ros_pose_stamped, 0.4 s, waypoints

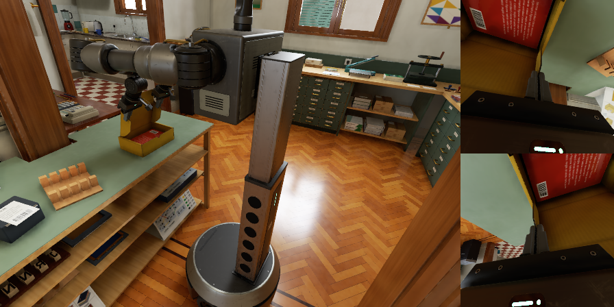R 602 -111 995, 48 -1 -88, 5 100 2, 2. L 597 108 994, 48 3 -88, -8 100 -2, 2. Base. Camera -362 818 1479, 40 -76 -52, -87 -49 5
right_pose: {position: {x: 0.6019, y: -0.1110, z: 0.9948}, orientation: {x: 0.024, y: 0.969, z: 0.002, w: 0.248}}
right_gripper: {position: 0.0018}
left_pose: {position: {x: 0.5972, y: 0.1084, z: 0.9943}, orientation: {x: -0.041, y: 0.968, z: 0.003, w: 0.247}}
left_gripper: {position: 0.0018}
base: {forward: 0.0000, left: 0.0000, turn_left: 0.000}

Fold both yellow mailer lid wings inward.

right_pose: {position: {x: 0.5699, y: -0.1102, z: 0.9684}, orientation: {x: 0.041, y: 0.923, z: 0.011, w: 0.381}}
right_gripper: {position: 0.0000}
left_pose: {position: {x: 0.5664, y: 0.1057, z: 0.9669}, orientation: {x: -0.061, y: 0.922, z: -0.005, w: 0.382}}
left_gripper: {position: 0.0000}
base: {forward: 0.0001, left: 0.0000, turn_left: 0.000}
